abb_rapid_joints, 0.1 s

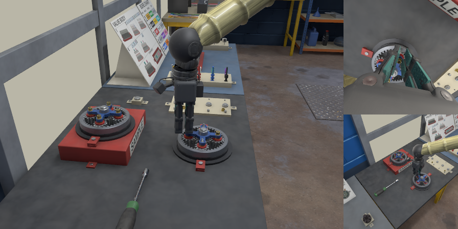R joints 132 42 40 111 -66 -64 27, 695 -238 72, 0 0 -100, 38 -92 0, 15. Torso joints 560. Base. Camera 456 475 509, 32 -82 -47, -93 -36 0
MoveAbsJ [132.3,42.0,40.3,111.0,-65.8,-64.0,27.5], vmax, fine, tool0;
g_MoveTo 14.6;
Set_torso [560.0];
Set_base [0.0,0.0,0.0];

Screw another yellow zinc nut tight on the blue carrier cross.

MoveAbsJ [130.2,43.8,43.8,112.0,-68.4,-66.0,2.7], vmax, fine, tool0;
Set_base [-0.1,0.0,0.0];
